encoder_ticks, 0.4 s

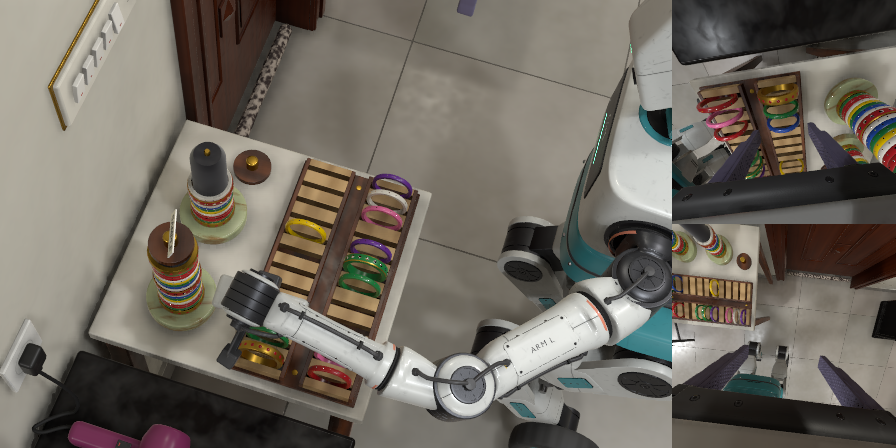R joints 150 13 -116 60 145 -113 45, 408 -109 397, 0 0 -100, 0 -100 0, 128. L joints 92 54 -76 58 103 -101 -81, 544 397 97, 1 -34 -94, 100 3 0, 87. Torso joints 217. Base. Camera 337 941 1531, 10 -45 -89, -94 -33 6
3760,2192,731,2729,3699,764,2559,128,3095,2659,1180,2702,3216,896,1130,87,217,0,0,2048

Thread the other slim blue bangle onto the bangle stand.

3760,2192,731,2729,3699,764,2559,128,3042,2674,1186,2725,3215,944,1120,87,217,0,0,2048
